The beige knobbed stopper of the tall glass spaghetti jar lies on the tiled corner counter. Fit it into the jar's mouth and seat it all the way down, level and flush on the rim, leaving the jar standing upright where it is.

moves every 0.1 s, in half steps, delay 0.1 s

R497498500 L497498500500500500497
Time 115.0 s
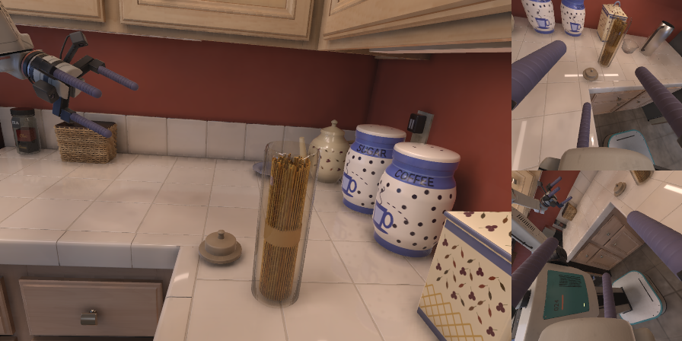C520 R459529256494534594600505504116e399515121 L433528410592533480496456410116e403464340

L504502501497498500500
L519510503490494502492
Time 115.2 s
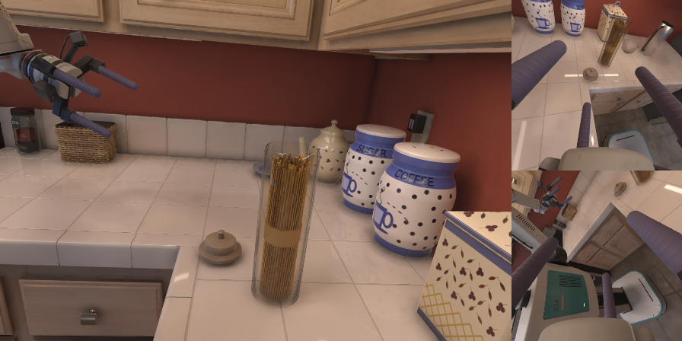C520 R459529256494534594600505504116e399515121 L433528410592533480496456410116e403464340

L534516506485488505500
L545520509481482507494e537518484
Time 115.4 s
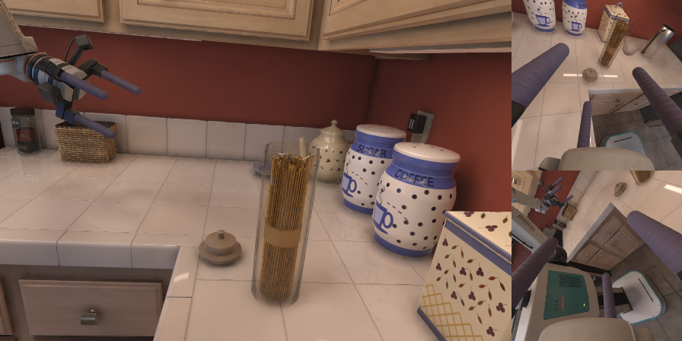C520 R459529256494534594600505504116e399515121 L436530410592533481499452413108e404465339

L552524510478480507500e544522483
L556528511475478508494e544524480
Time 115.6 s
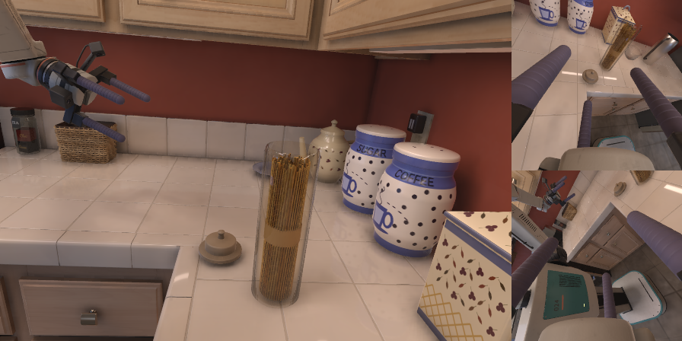C520 R459529256494534594600505504116e399515121 L442532411593534485507445417102e408467338

L558528513474476506500e534518476
L558528513475474508493e522510474
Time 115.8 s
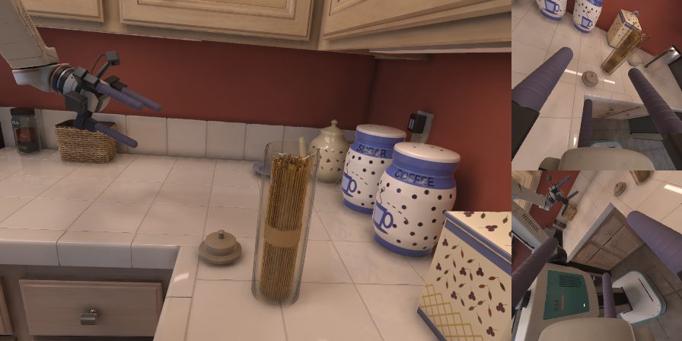C520 R459529256494534594600505504116e399515121 L449536413593536489515437424096e412469336

L558526513475472508500e515506471
L556526511476472506494e515508471
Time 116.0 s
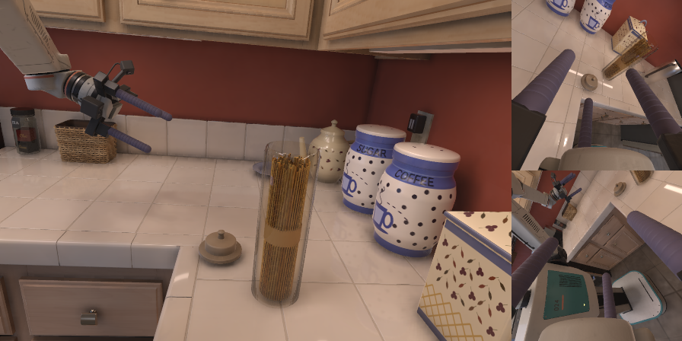C520 R459529256494534594600505504116e399515121 L455539414593538495524430433089e414470334

L556528511478472507500e512508471
L555526513478472507494e512506471
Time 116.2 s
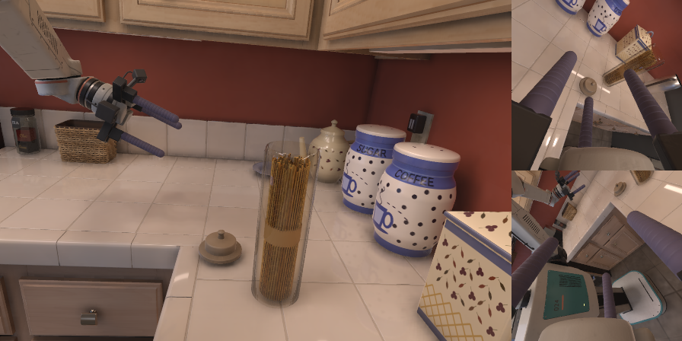C520 R459529256494534594600505504116e399515121 L462542416592540500533425442083e416471331

L555524513479470506500e511506472
L553526512479470506494e505502473
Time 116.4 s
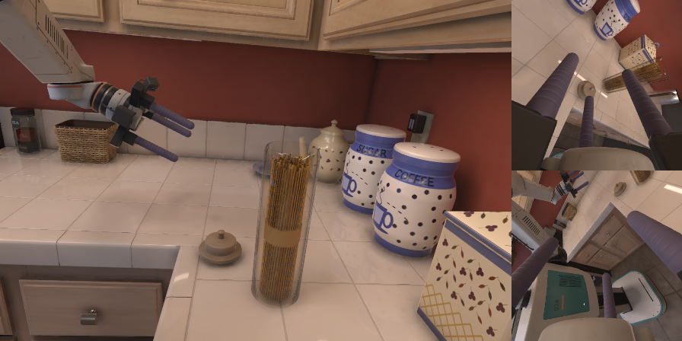C520 R459529256494534594600505504116e399515121 L468546417590542507540421453077e417471328

L551526512482470506500e497500476
L549524511482468506494e494496479
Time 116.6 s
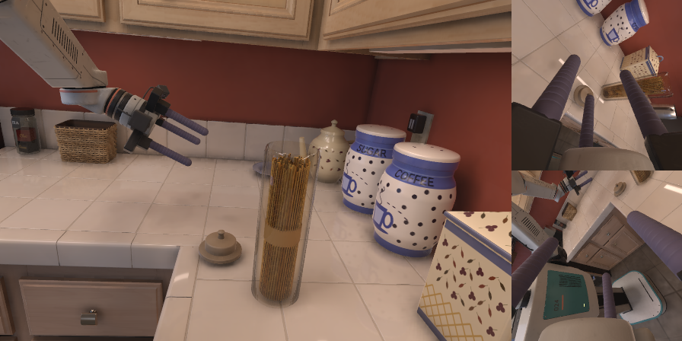C520 R459529256494534594600505504116e399515121 L475549418588545513546419464071e417471326

L549522511482466506500e494496482
L546522511483468504494e495496485
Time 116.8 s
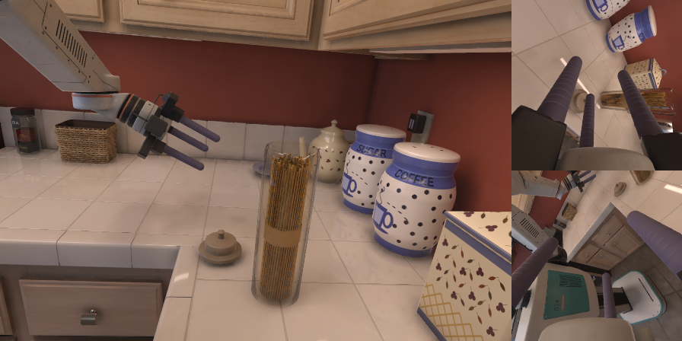C520 R459528256494534594600505504116e399515121 L480552420585548520552418477065e416471324

L545524509483468504500e495498490
L543524508485466505493e494496495
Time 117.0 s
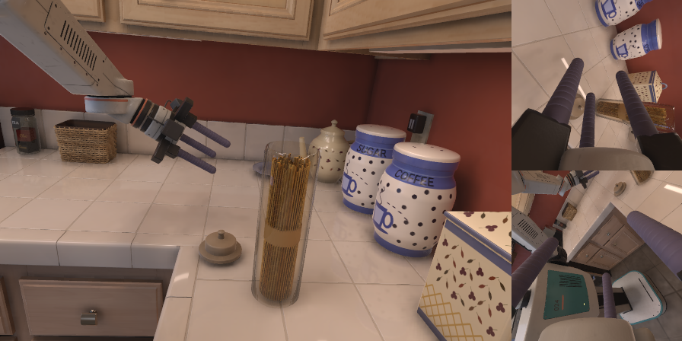C520 R459529256494534594600505504116e399515121 L486555421582551527555417488059e415470323

L543522505485466505500e493494502
L540522503483468504494e491494513
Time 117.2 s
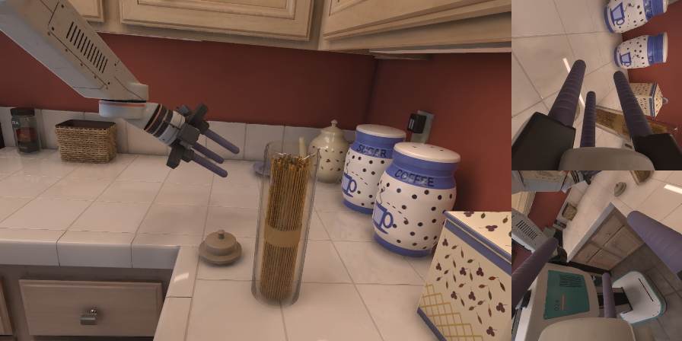C520 R459529256494534594600505504116e399515121 L491558421577554534558418501052e415470322

L540522503480468501500e488492529
L538524501479470500494e482490548
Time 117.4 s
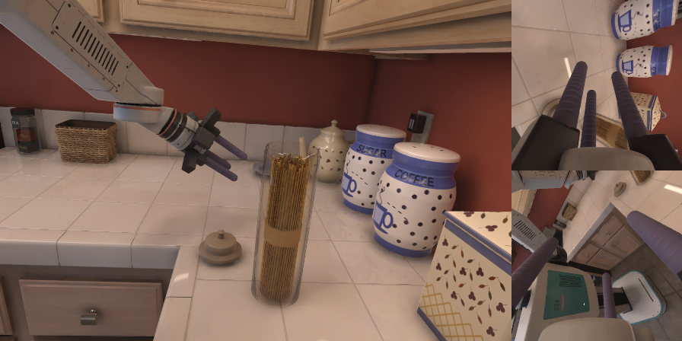C520 R459529256494534594600505504116e399515121 L496561422572558539558419514046e413469324

L533522499482476500500e479490558
L524518497483484501500e479494558
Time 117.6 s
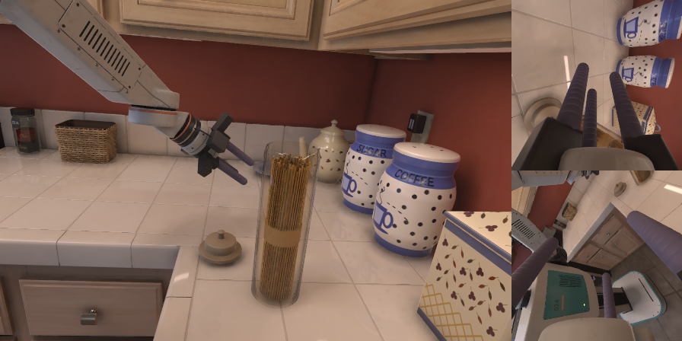C520 R459529256494534594600505504116e399515121 L500564422567561542555421526040e411468329

L517516496484490500500e469494573
L517514496486492498494e452496599
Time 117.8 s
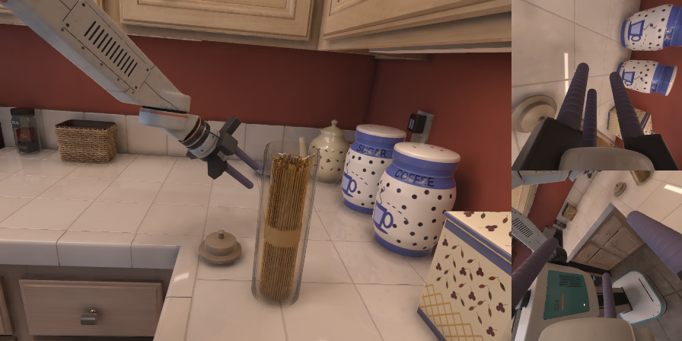C520 R459529256494534594600505504116e399515121 L503566421565564541554423534040e408467335

L515510497486494498500e442502614
L510506498489496498500e439512617
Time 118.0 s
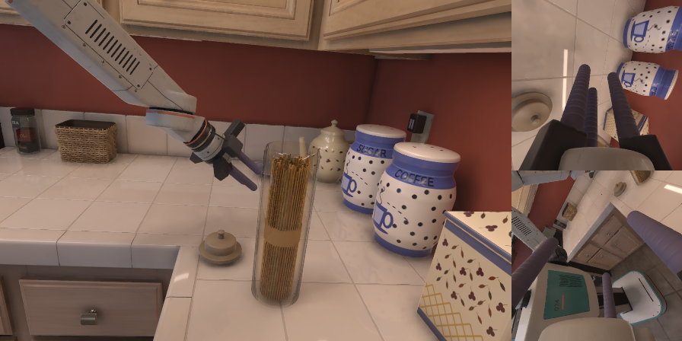C520 R459529256494534594600505504116e399515121 L505567421564566540552425540034e403466345

L508502497491498498500e442522611
L508502494491500498500e458526585
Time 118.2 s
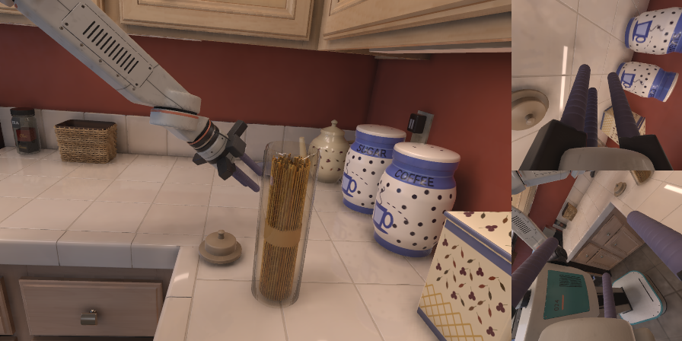C520 R459529256494534594600505504116e399515121 L506568421564567538551426544034e396467358

L508504494490502499500e476524559
L510502495490500499500e486522544
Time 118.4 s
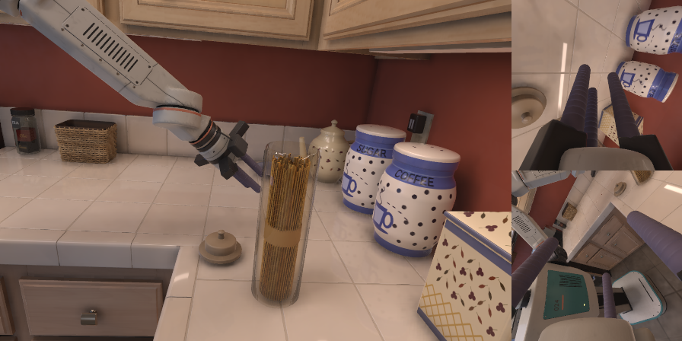C520 R459529256494534594600505504116e399515121 L507569420564568536551427546034e391469367

L508504494491500498500
L507504495491500498500
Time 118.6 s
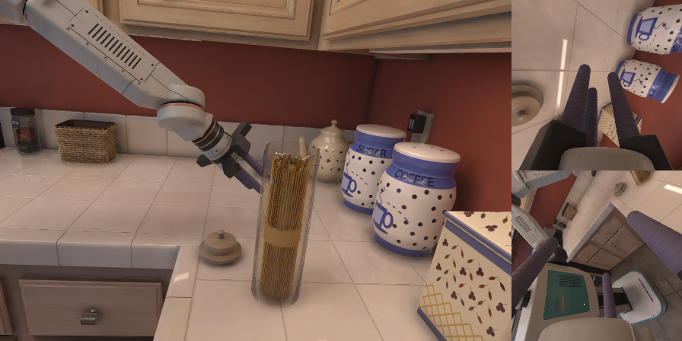C520 R459529256494534594600505504116e399515121 L509569420564569533551429549034e389472372

L511504494486502498500e483534557
L513506490480506499500e474552576
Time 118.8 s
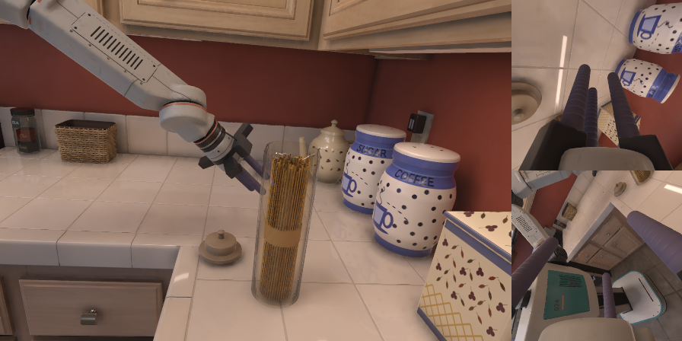C520 R459529256494534594600505504116e399515121 L510570419565570530550431552034e387474376

L515506489477508499500e475562578
L515504486474512499500e475570578
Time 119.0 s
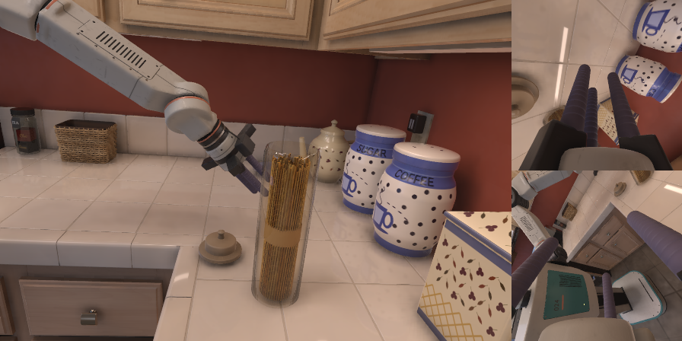C520 R459529256494534594600505504116e399515121 L512571418566572523551435556034e384479384

L513502482474518499500e477576573
L505500478476524500500e478582568
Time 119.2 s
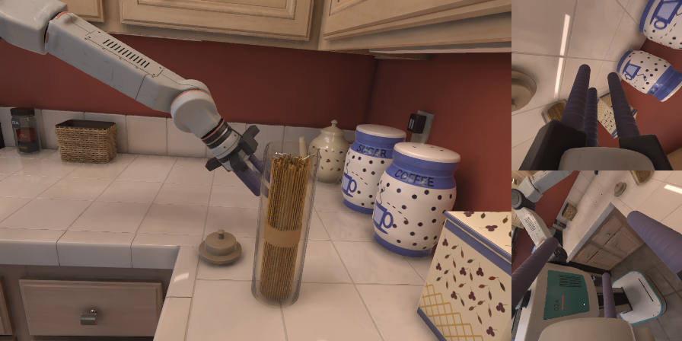C520 R459529256494534594600505504116e399515121 L514571416567573512554441560034e381486392

L497496473479528503500e478588565
L484494470487532502500e477576551
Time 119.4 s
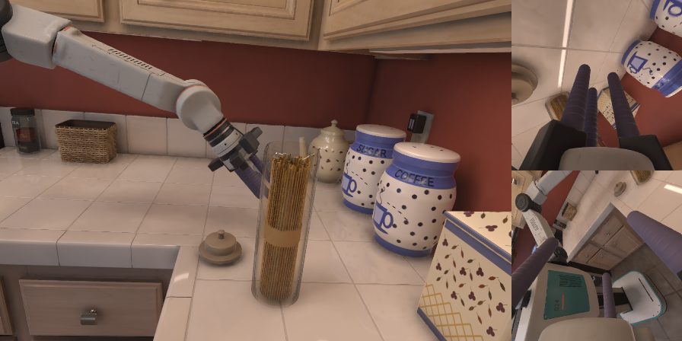C520 R459529256494534594600505504116e399515121 L514572414567574499560446559034e378495399

L469498465497534503500e478552531
L468500464505530504500e481550528
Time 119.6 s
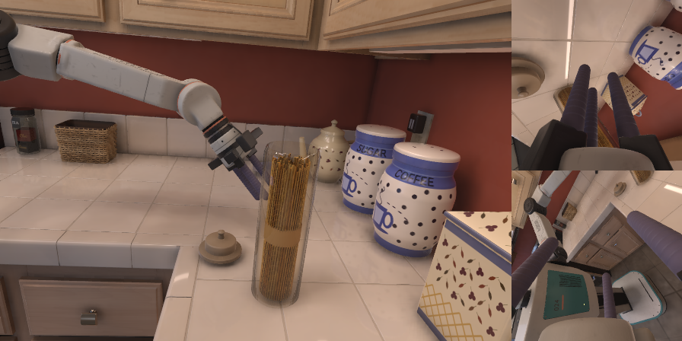C520 R459529256494534594600505504116e399515121 L512571411565575488568449553034e375503405

L474502472507520504500e481570534
L479506482507512504500e484582534
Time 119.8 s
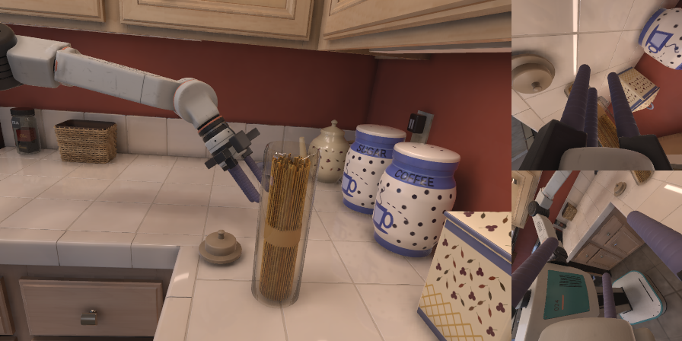C520 R459528256494534594600505504116e399515121 L509571407563576483574449544034e372508408

R498500499 L481504489509508502500e489582528
L479502490510508501500e489566519
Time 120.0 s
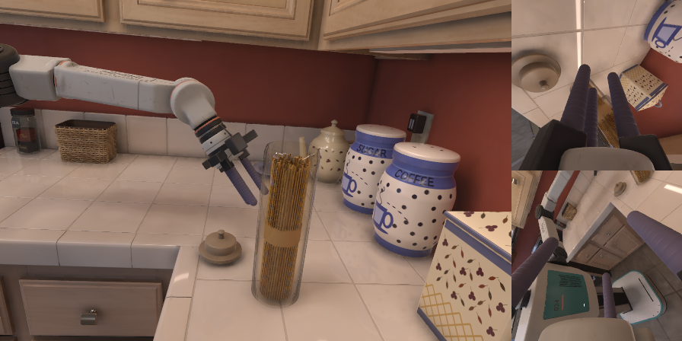C520 R459529256494534594600505504116e399515121 L507572405561577483576449540034e370518412

L478502486510508501500e492548512
L471506478514510502500e492560512
